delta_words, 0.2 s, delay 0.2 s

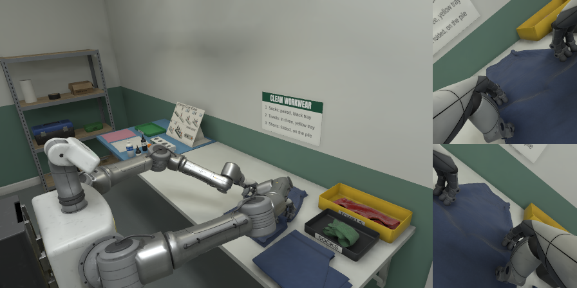R 247 833 1080, 2 100 2, 79 -3 61, 46, tips 14 23 133, 24 85 135, 6 86 135, -12 86 131. L 128 833 1237, 2 100 1, -79 3 -61, 47, tips 14 -22 133, 24 -84 135, 6 -87 135, -11 -86 131. Base. Camera 851, -2 38 92, 100 6 0

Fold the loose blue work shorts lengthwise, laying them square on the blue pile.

R right 1 down 4 near 1 tipaway 0 open 21t497484501i501506501m500504501r500503500 L down 4 open 20t498515502i501492501m500498501r500497500 B500500500
